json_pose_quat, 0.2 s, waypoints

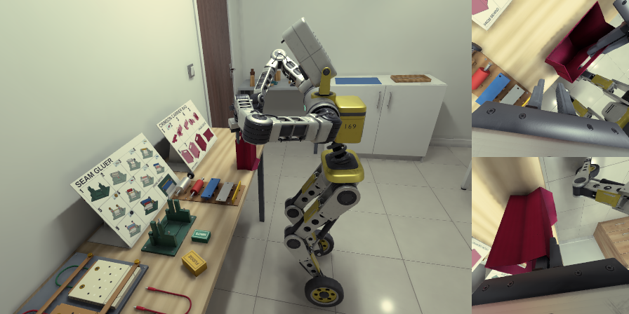R 355 -64 135, 5 50 -86, -100 8 -1, 1. L 397 66 191, 10 -26 -96, -90 -43 2, 24. Base. Camera 194 1159 707, 19 -86 -48, -98 -17 -7
{"right": {"position": [0.355, -0.064, 0.135], "rotation": [0.196, -0.656, 0.708, 0.174], "gripper": 0.001}, "left": {"position": [0.397, 0.066, 0.191], "rotation": [0.083, 0.839, -0.525, 0.113], "gripper": 0.024}, "base": [0.000, 0.000, 0.000]}

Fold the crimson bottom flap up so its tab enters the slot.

{"right": {"position": [0.354, -0.064, 0.127], "rotation": [0.188, -0.656, 0.709, 0.177], "gripper": 0.000}, "left": {"position": [0.380, 0.073, 0.158], "rotation": [0.081, 0.868, -0.472, 0.133]}}
